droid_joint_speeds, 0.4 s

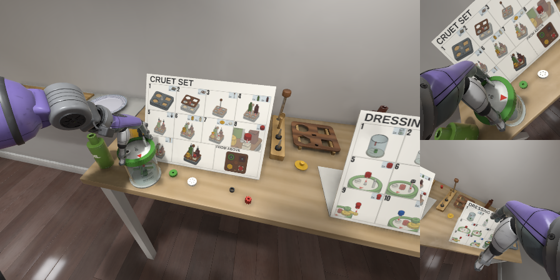R joints 4 135 31 115 111 -58 48, 415 -222 1326, 0 0 -100, 100 0 0, 96, tips 15 -12 123, 21 106 124, 4 106 125, -13 107 122. L joints 85 103 -90 124 62 -43 37, 351 419 1032, -1 0 -100, -100 -6 1, 96, tips 15 13 123, 21 -104 124, 3 -103 126, -13 -98 122. Torso joints 522. Base. Head 28 42. Camera 98 39 1424, 66 35 -67, 47 -88 0

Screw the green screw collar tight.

[0.00, 0.00, 0.00, 0.00, 0.00, 0.00, 0.00, 0.00, 0.000, 0.000, 0.000, 0.000, 0.000, 0.000, 0.000, 0.000, 0.000, 0.000, 0.000, 0.000, 0.07, -0.26, 0.03, -0.83, 2.26, -0.40, -3.52, 0.10, 0.000, 0.000, 0.000, 0.000, 0.000, 0.000, 0.000, 0.000, 0.000, 0.000, 0.000, 0.000, 0.000, 0.000, 0.000, 0.000, 0.00, 0.00]
